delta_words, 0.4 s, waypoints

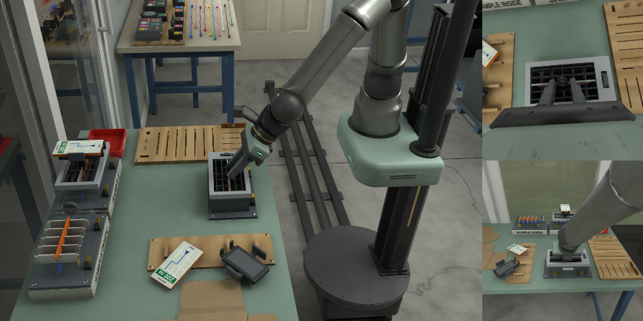R -17 739 990, -59 81 -5, -8 0 100, 29. Base. Camera 1674, 1 58 81, 100 -1 0

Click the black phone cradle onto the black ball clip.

R right 2 up 4 tipaway 0 B500500500
